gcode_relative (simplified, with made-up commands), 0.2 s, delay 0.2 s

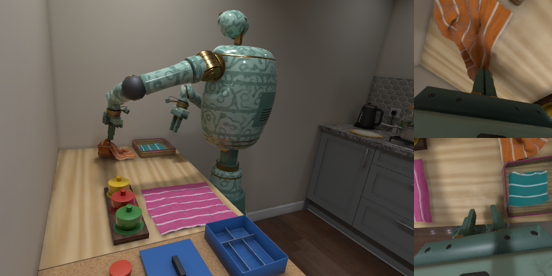R 267 161 191, 11 29 -95, 94 -35 1, 33. L 466 408 139, 16 3 -99, -98 10 -16, 2. Base. Camera -594 1129 537, 53 -80 -28, -81 -57 10

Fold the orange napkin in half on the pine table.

T2 G91 G1 X-11.3 Y1.8 Z21.7 A-0.6 B-2.1 C5.8 S5.1
